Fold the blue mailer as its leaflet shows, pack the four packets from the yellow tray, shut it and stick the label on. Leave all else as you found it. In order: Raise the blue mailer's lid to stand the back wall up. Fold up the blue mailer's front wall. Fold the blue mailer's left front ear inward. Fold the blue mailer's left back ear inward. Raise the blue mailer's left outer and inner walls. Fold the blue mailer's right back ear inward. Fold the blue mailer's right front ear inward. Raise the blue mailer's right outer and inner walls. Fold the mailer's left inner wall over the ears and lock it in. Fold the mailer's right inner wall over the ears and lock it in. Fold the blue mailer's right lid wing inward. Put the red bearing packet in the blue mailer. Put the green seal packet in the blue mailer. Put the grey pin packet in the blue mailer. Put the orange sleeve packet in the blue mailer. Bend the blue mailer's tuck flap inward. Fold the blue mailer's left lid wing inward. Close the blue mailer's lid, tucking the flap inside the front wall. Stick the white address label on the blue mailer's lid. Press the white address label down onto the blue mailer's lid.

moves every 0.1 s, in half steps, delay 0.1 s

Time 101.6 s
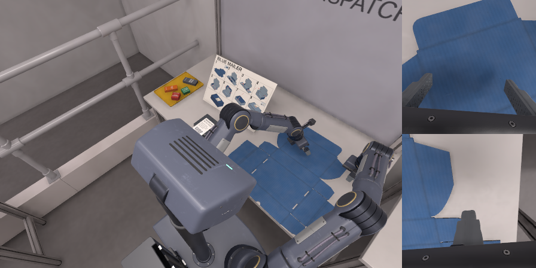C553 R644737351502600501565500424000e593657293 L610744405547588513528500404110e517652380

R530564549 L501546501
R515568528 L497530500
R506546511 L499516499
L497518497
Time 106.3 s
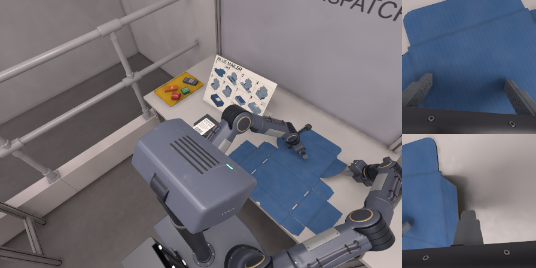C553 R651748364484588545560545434000e605675286 L609752404551585514526500403110e519656381

R492482509526510522540 L420490425505516474500
R494484509526510522540 L421492421504516476500
R494486509526510522540 L421494421504508479500
R494486509524510524540 L422494419504498482500
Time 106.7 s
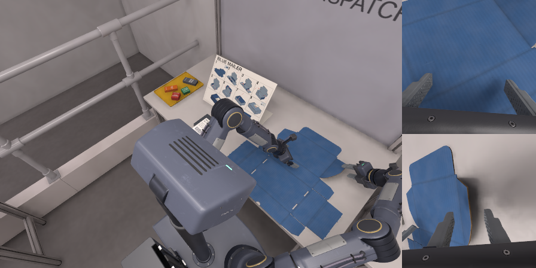C553 R650744366475575561547565440052e608678280 L593749389565575510516500401110e510643376

R496486504526510525540 L422494419501482487500
R496486504527510524536 L422496422500468494500
R496488504526512522500 L423496425501456499500
R496488504524512521500 L424498426503452500500
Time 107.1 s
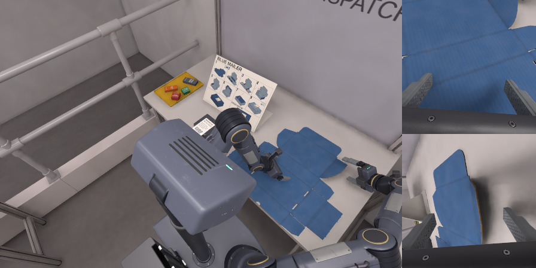C553 R649742368469557576530582451109e611684274 L577748373569570521531499405110e512634356

R496490504526510522500 L428500430501454501500
R496490504524508521500 L435506437500460500500
R497494503516506512500 L458518460500474500500
L480528483500488500500
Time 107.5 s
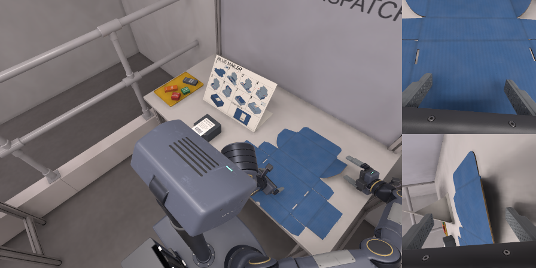C553 R649740368467539586514592464109e613691269 L564749360559569541557500418110e514632323

L493530496
R497498500 L497524497
L499520499
L499518499
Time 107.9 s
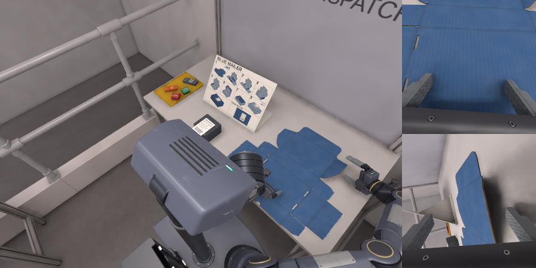C553 R649740369467537587513593465109e613692268 L562754359558569543560500420110e518637318

L497516497499500501500
hold
hold
hold
hold
